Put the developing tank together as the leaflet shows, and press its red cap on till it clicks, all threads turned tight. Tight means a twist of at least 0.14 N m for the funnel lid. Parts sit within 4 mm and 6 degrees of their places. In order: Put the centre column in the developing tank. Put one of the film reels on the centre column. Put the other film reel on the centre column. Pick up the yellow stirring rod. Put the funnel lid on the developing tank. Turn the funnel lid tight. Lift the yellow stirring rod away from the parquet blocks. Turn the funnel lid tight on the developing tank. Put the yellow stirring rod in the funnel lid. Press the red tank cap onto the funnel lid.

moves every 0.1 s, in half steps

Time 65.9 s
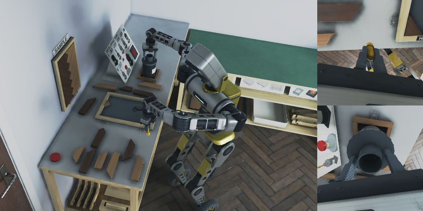C544 R507842732500600499597500524066e566790691 L509853563500600500546500589015e549775507

R500500500503444500500
R500500500500470500500
R500500500500490500477
hold
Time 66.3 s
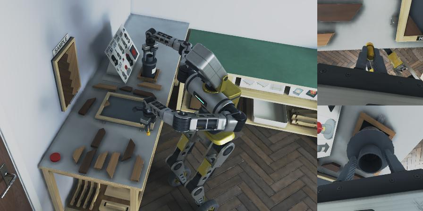C544 R507842732500600500587500549066e567790691 L509853563500600500546500589015e549775507

hold
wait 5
R500502500
hold
hold
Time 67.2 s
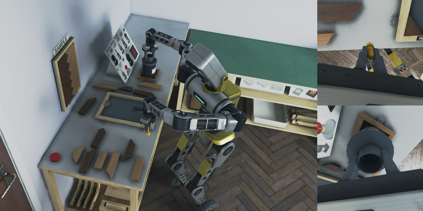C544 R507842732500600500588500548051e567790691 L509853563500600500546500589015e549775507

R500502500498544499500
R500502500498588499500e498506499
R500502500498604499500
R500502500497606500500e498512499
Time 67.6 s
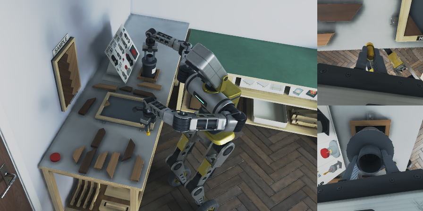C544 R507843733500600501600500491051e567790691 L509853563500600500546500589015e549775507

R500504500497608500500
R500504500497608500500
R500502500500606500500e500504500
R500502500500606500500
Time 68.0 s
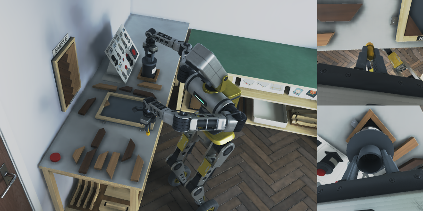C544 R507843732500600500563500423051e566791691 L509853563500600500546500589015e549775507

R500502500499608502500e500508500
R500502500499608502500
R500502500499606502500e497510500
R500502500499606502500
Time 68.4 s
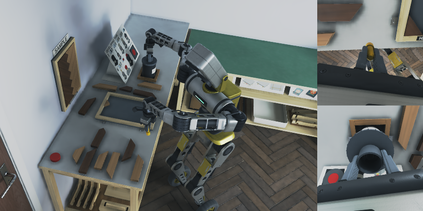C544 R507843732500600501490501401051e566793691 L509853563500600500546500589015e549775507

R500502500499608502500e497510500
R500502500499608502500
R500502500499606502500e498514499
R500502500499606502500
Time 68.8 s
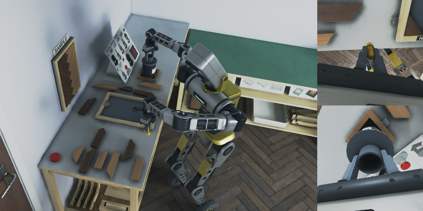C544 R507843732501600500422501437051e566794691 L509853563500600500546500589015e549775507

R500502500499608502500
R499504502499608502500e500512497
R499504502499608502500
R500502500499606502500e500516497
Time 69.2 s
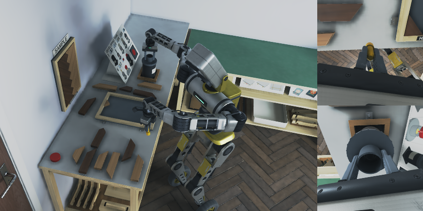C544 R507843732501600500401501512051e565796691 L509853563500600500546500589015e549775507

R500502500499606502500
R500504500499608502500
R499502502502608501500e497516498
R499502502502606501500
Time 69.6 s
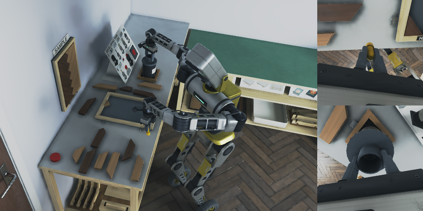C544 R507843732501600500438501579051e564799690 L509853563500600500546500589015e549775507

R499502502502606501500
R500502500502608501500e497516498
R500502500502608501500
R499502502500600500512
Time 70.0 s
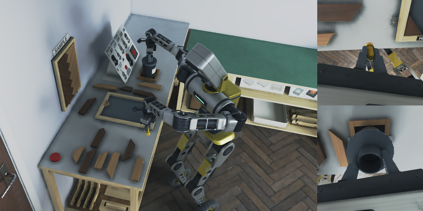C544 R507843732500600500512500599051e564802690 L509853563500600500546500589015e549775507

R499502502500562500500
R500502500502524501500
hold
R500500500500492500500
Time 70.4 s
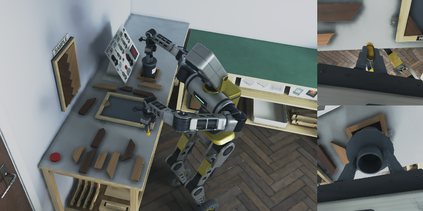C544 R507844733500600500530500595063e564803690 L509853563500600500546500589015e549775507

R498500499500454500500e500500500
R500500500500416500500
R500500500500396500500
R500500500500392500500e503488502
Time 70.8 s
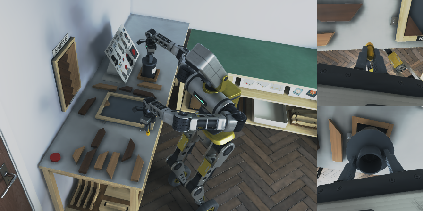C544 R507844732500600500470500596063e564801690 L509853563500600500546500589015e549775507

R500500500500392500500
R500500500500392500500
R500500500502392501500e506488502
R500500500502394501500
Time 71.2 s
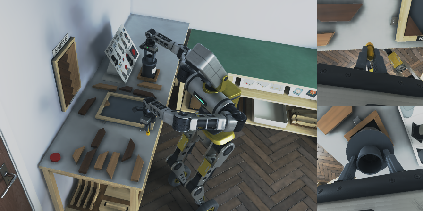C544 R507844732500600500411500546063e565798690 L509853563500600500546500589015e549775507

R500500500500394500500e502492501
R500500500500392500500
R500500500500392500500e503496500
R502500501500392500500
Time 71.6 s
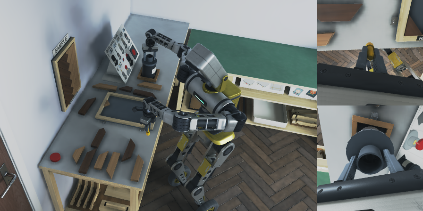C544 R507844732500600500405500469063e566796691 L509853563500600500546500589015e549775507

R500500500500392500500
R500500500502394501500e500494503
R500500500502394501500
R500500500500392500500
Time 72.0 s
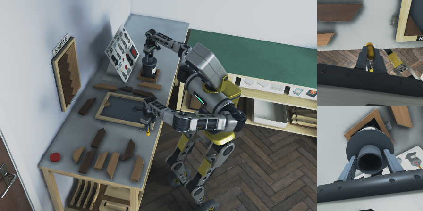C544 R507844732500600500455500411063e566794691 L509853563500600500546500589015e549775507

R500500500500392500500e499494502
R499500502500400500500
R500500500500436500500
hold
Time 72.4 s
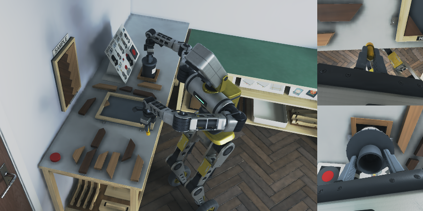C544 R507844732500600500511500401063e566793691 L509853563500600500546500589015e549775507

hold
hold
hold
R500500500500456500500
R500500500500412500500e500498500
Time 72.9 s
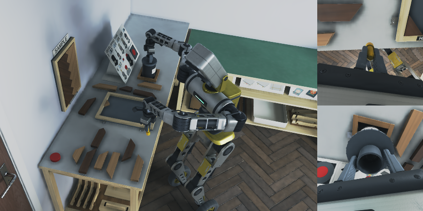C544 R507844733500600500532500405063e566792691 L509853563500600500546500589015e549775507

R500500500500394500500
R498500499500400500500
R500500500500436500500
R500500500500476500500
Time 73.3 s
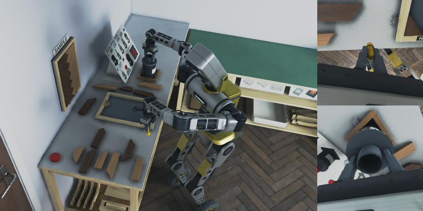C544 R507844732500600500579500438063e566791691 L509853563500600500546500589015e549775507

hold
R500500500500500500483
hold
hold
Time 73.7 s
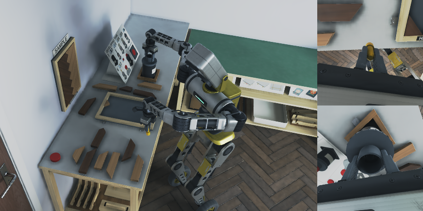C544 R507844732500600500579500439051e566791691 L509853563500600500546500589015e549775507

hold
R499498502500508500500
R499500502500544500500e498508499
R500500500500582500500
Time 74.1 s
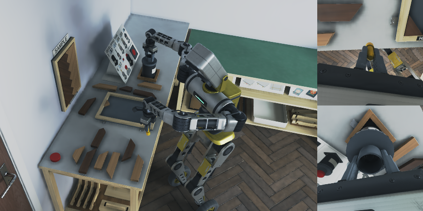C544 R507844733500600500564500423051e566791691 L509853563500600500546500589015e549775507

R500500500500600500500e501510498
R500500500500602500500
R500500500500604500500
R500500500500604500500e498510499
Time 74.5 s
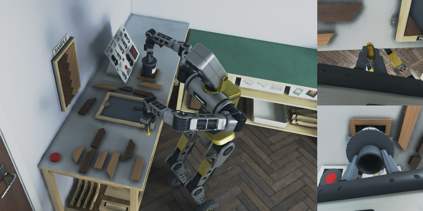C544 R507844733500600500493500400051e566793691 L509853563500600500546500589015e549775507

R500500500500604500500
R500500500500604500500
R500500500500604500500e498508499
R500500500500604500500
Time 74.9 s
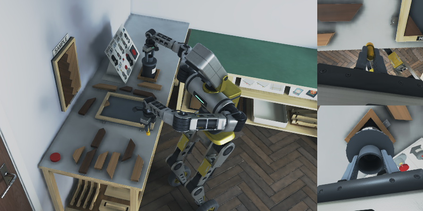C544 R507844733500600500426500433051e566795691 L509853563500600500546500589015e549775507

R500500500500604500500
R500500500500602500500e498510499
R500500500500604500500
R500500500499604502500e498512499
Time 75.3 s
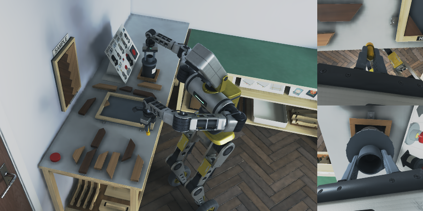C544 R507844732500600500400500503051e566796691 L509853563500600500546500589015e549775507

R500500500499604502500
R500500500500604500500e497514498
R498500499500604500500
R498500499499604502500
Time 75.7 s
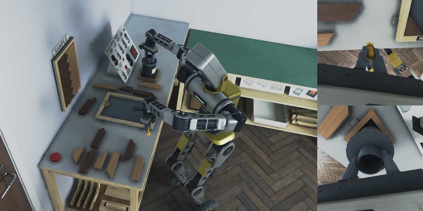C544 R507844732501600500430500571051e565799690 L509853563500600500546500589015e549775507

R500500500499604502500e494516498
R500500500500600500500
R500500500500580500500
R500500500500560500500
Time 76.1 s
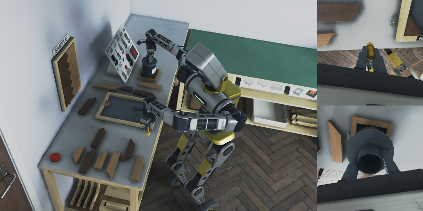C544 R507844732500600500487500599051e564801690 L509853563500600500546500589015e549775507

R499498502500550500500
R499498502500546500500
R500500500500530500500e497510498
R500500500
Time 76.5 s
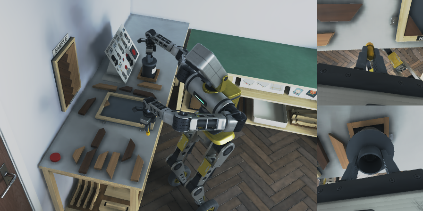C544 R507844732500600500512500599052e564802690 L509853563500600500546500589015e549775507

hold
hold
R499500502500502500514 L504484483511488508500
L507468466526476519500
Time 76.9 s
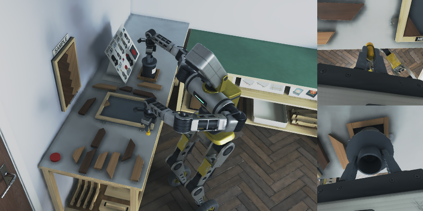C544 R507844733500600500512500599066e563802690 L509851561495600505541497591015e550774504

L509450450540466526500
R501494498 L513442443549460528500
R501470498 L516434440556458525500
R501444491500500500497e505468506 L516432440560458523500
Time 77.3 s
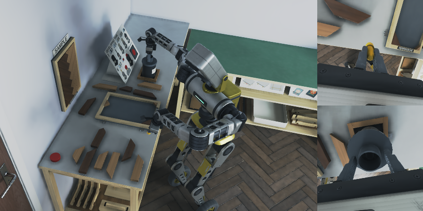C544 R507840732500600500513500599065e563801690 L512838549470588536517468593015e566770476

R500430463492494497500e511448508 L516432440562462520500
R500430434486486492500e514438508 L517432438563466515500
R500440411481482489497e514438505 L516430436565468512500
R500450400478480489495e512440504 L516430436568472512500
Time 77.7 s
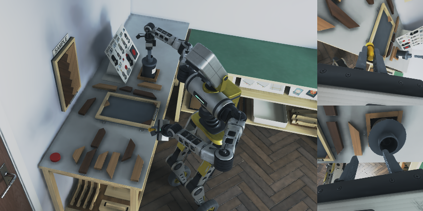C544 R507826717507599490503510599057e566789691 L516823536449560561501429571015e593777455

R501454395475480490500 L516430436572476510500
R502454394474480489497e501436498 L516428433571480507500
R500456394474480489500e502422494 L518430434570484506500
R500456397474482491497e496430492 L519432435567490506500
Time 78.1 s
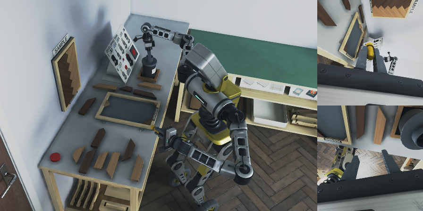C544 R508817695517595474490528596051e567776691 L520808522437522574498404527015e618795450

R498458396473482493500e495440489 L514444446557494506500
R498462393473482493500e490438486 L511458461544498504500e534560517
R499468388470482493500e489440485 L505476479526500501500
R500472387469482495500e486442482 L501490491
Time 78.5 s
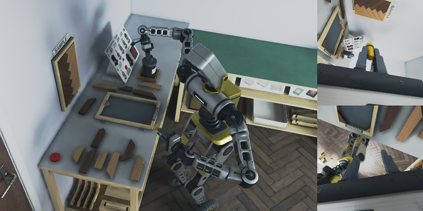C544 R508809672527587459480546586051e565763688 L522800514435500576499400500015e627807452

R500480387469482495500e480444480
R498486386471484496500e472450480
R496490384470484498500e470456481
R498494386470484498500e465462480
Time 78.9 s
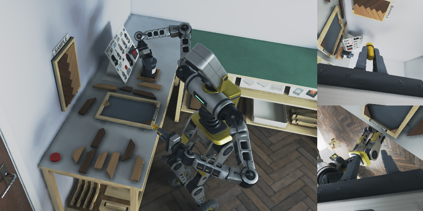C544 R508806648535576446472564572051e560752684 L522800514435500576500400500015e627807452

R498496386470486498500e461484489
R496496384468488500500e459494493
R495494386467488501500e454496492
R497494387467488501500e448492487
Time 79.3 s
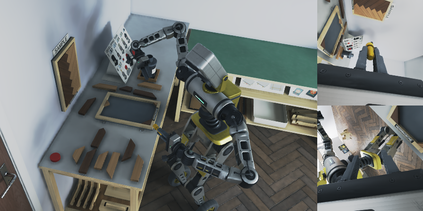C544 R507805623543562434467578553051e551749681 L522800514435500576500400500015e627807452

R497494387467488501500e442502488
R495494386467490501500
R495494386467492501500
R495494386466492503500
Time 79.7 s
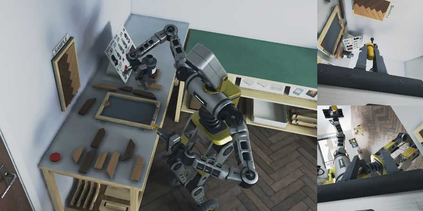C544 R507804599548546426464588530051e538754681 L522800514435500576500400500015e627807452

R495494386466492503500
R494494388468494504500
R494494388468496504500
R494492388465496504500
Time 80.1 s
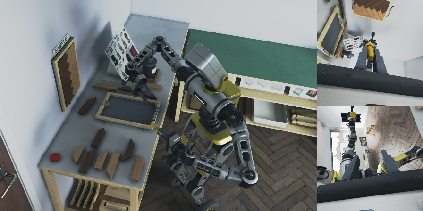C544 R507803576552528420461592507051e521775679 L522800514435500576500400500015e627807452

R493492389465496504500e430664450
R491492388466498503500
R494490385468500504500
R495492390468500504500e451576414
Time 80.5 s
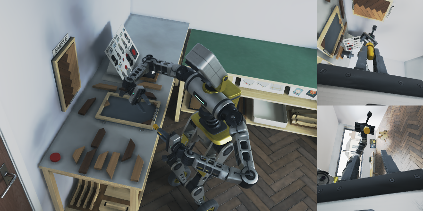C544 R506801552554509417460590484051e508806665 L522800514435501576499400500015e627807452

R495494410472500505500e461540430
R497496432480502503500
R507498446490502503500
R520498451496502502500e482502467
